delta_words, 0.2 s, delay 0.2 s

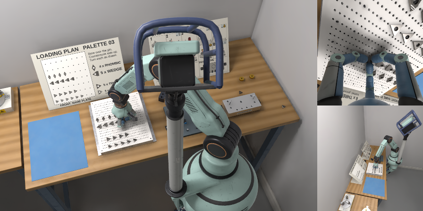R -179 1382 841, -1 100 0, -96 -1 -27, 11, tips 0 -15 132, 11 6 132, -12 6 132. Base. Camera 1409, 0 83 56, 100 1 0

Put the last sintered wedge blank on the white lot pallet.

R down 1 close 1t500499500i501500500m500500500 B500500500
